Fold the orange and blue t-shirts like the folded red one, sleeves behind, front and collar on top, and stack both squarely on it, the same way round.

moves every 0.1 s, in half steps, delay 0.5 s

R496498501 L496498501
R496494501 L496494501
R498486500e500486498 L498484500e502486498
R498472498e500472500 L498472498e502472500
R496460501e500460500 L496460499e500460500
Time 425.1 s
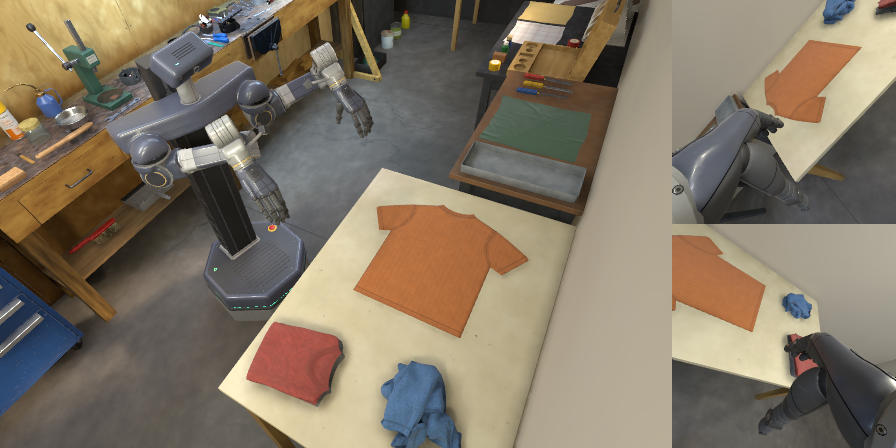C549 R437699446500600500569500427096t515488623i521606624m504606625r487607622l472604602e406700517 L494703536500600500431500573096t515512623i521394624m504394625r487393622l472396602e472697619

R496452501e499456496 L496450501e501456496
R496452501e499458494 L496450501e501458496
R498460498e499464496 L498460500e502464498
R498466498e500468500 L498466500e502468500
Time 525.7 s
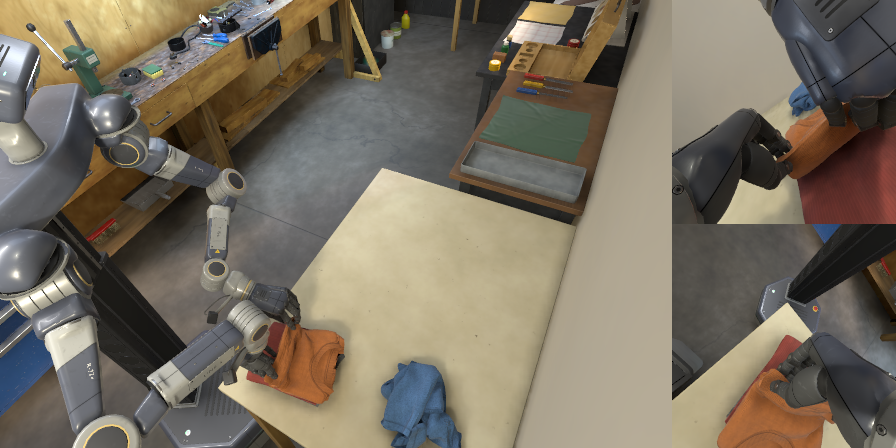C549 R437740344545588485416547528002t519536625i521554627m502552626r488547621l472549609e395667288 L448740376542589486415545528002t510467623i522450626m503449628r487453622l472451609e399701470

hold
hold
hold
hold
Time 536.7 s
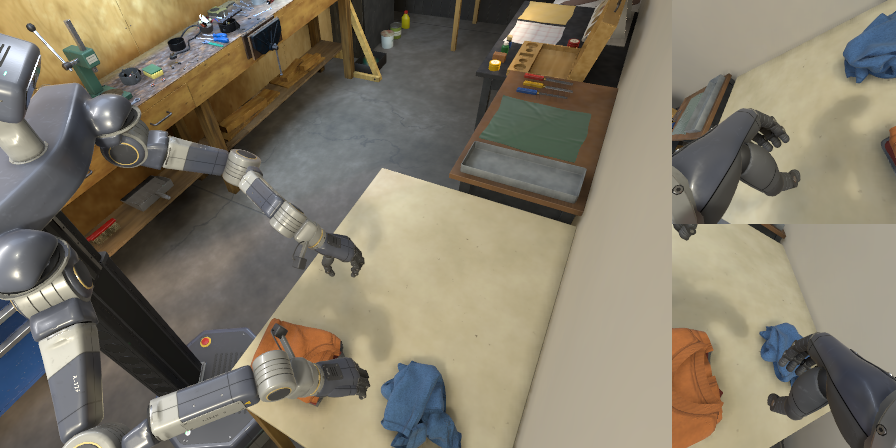C549 R483725330499600500595501532042t515518624i521575625m504575625r488576621l473578610e387673287 L484726406499600500400499501042t515482624i521425625m504424625r487424622l473422609e414685472

R522502499500518500500 L509500504500498500500
R520502500500516498500 L507500505500498500500
R510500500 L505500503
L500498502
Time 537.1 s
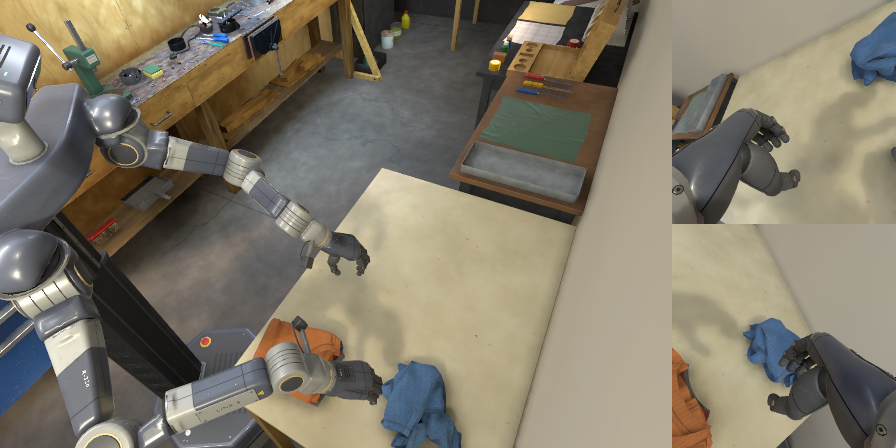C549 R490726329499600500599501515042t515518624i521575625m504575625r488576621l473578610e392673290 L488727406500600500400500499042t515482624i521425625m504424625r487424622l473422609e416684471

hold
L497498503
hold
hold
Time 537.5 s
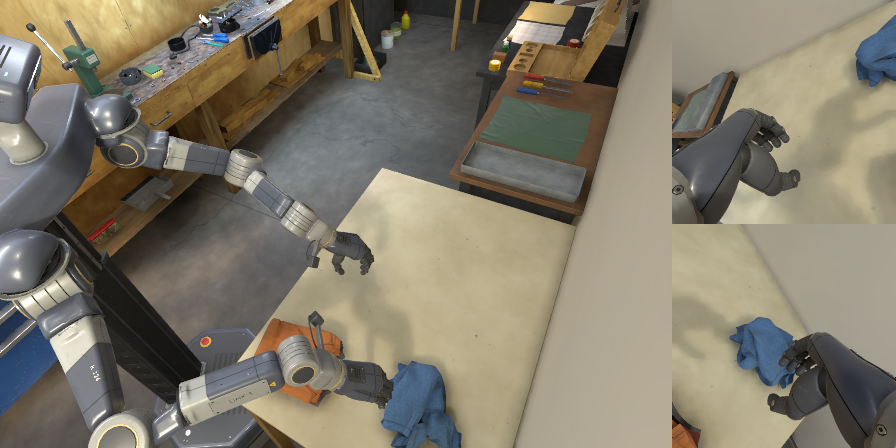C549 R495727328499600500600501502042t515518624i521575625m504575625r488576621l473578610e397673293 L490727407499600500400499498042t515482624i521425625m504424625r487424622l473422609e416683470

hold
R497498505 L497500503
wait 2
L498498502
hold
B502502498
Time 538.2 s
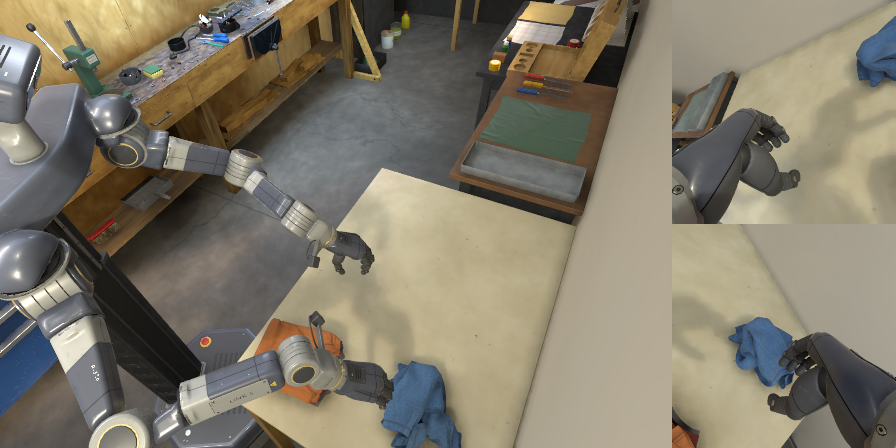C549 R495727328500600500600500502042t515518624i521575625m504575625r488576621l473578610e397673293 L490727407499600500400499498042t515482624i521425625m504424625r487424622l473422609e417683470

B507507491
B514515480
B522522470
B529529461
R503500505 B535535454
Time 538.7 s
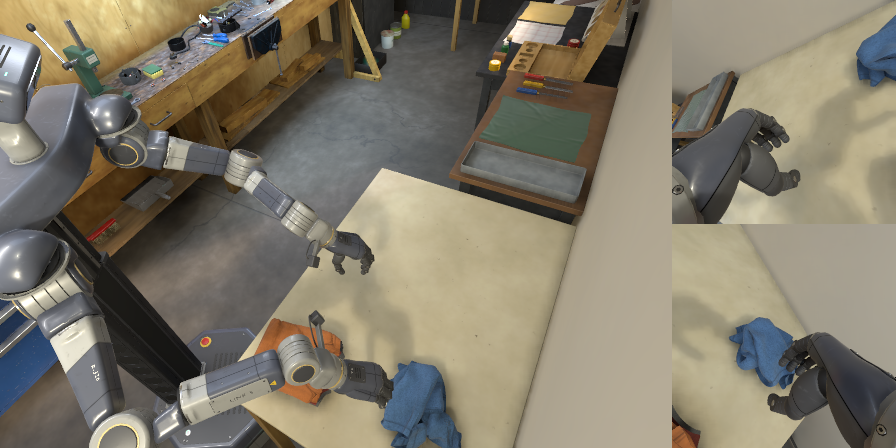C549 R495727329500600500600500502042t515518624i521575625m504575625r488576621l473578610e397673293 L490727407499600500400499498042t515482624i521425625m504424625r487424622l473422609e416683470

B540539448
B544542443
B546544439
B547545438
